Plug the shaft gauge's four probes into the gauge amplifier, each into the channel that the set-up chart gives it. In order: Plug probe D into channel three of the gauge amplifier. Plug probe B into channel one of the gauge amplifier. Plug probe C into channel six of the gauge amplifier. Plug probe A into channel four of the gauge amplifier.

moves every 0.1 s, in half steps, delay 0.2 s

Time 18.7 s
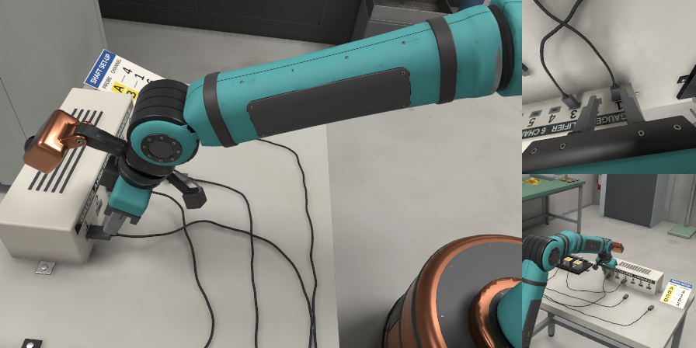C547 R457637356458591502495500400039

R564508622500494500500
R563518621500494500500
R555524608
R546526585500496500500
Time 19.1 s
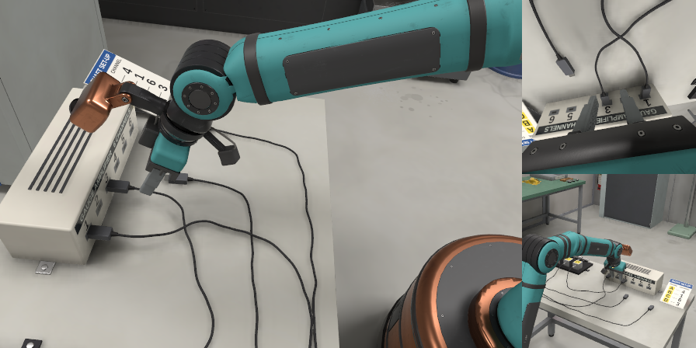C547 R468637375457591501498500400039

R532520556
hold
hold
hold
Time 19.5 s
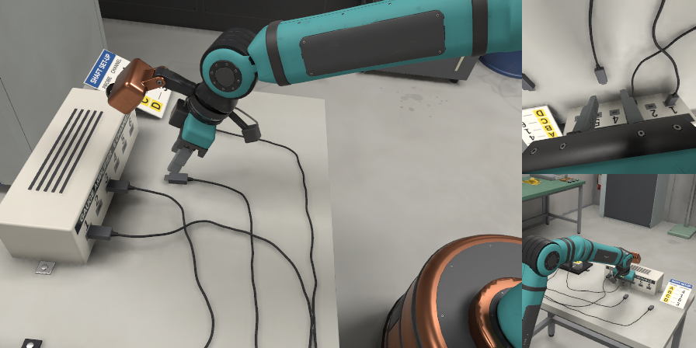C547 R474641388457590499500499400039

hold
R504516500
R504534500
R504558500
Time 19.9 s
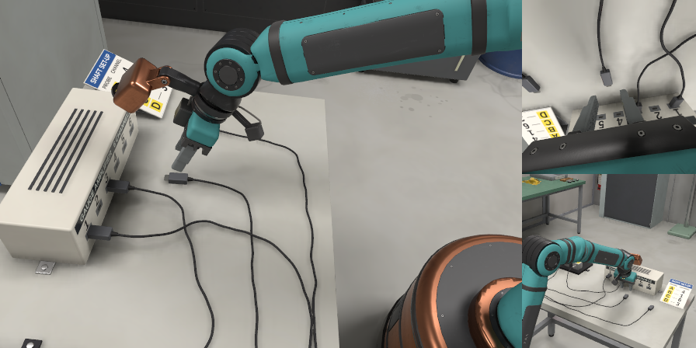C547 R475641389457590500500500400039

R502566500502502500500
R502560500
R502544498
R502526498500500500500
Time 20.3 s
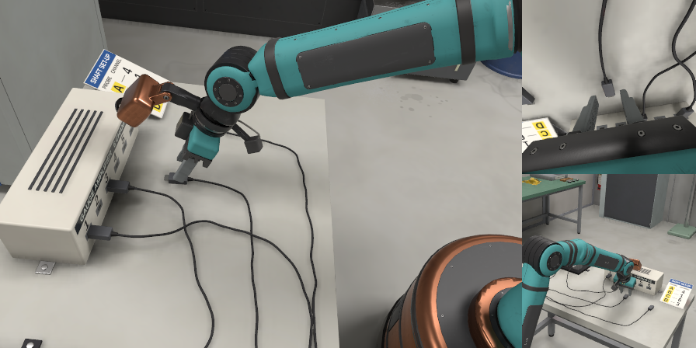C547 R475651389458591500500500400039

hold
hold
R502498500500500500461
hold
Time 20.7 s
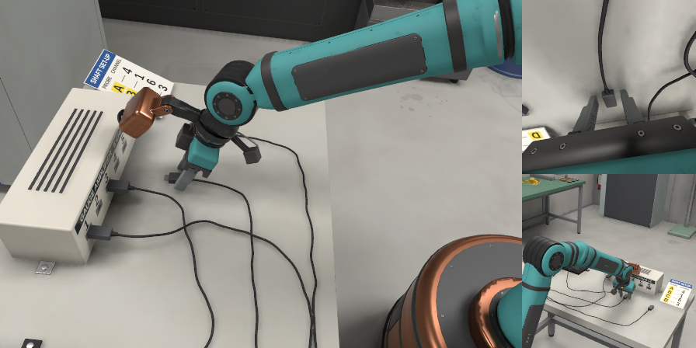C547 R475655389458591500500500400039

hold
hold
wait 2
R502480498
R500462502
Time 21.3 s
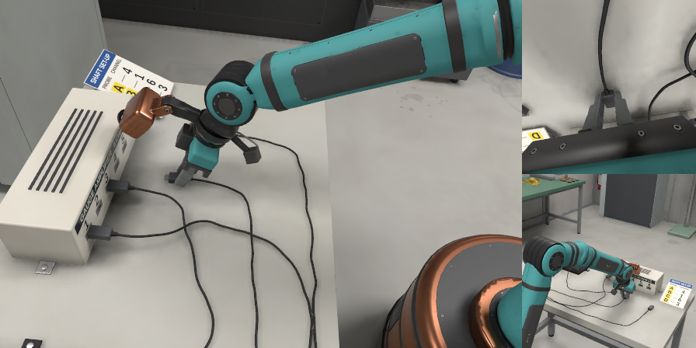C547 R475655389458591500500500400019

R497434520500502500500
R490418543500504500500
R480424575500506500500
R470444598500508500500
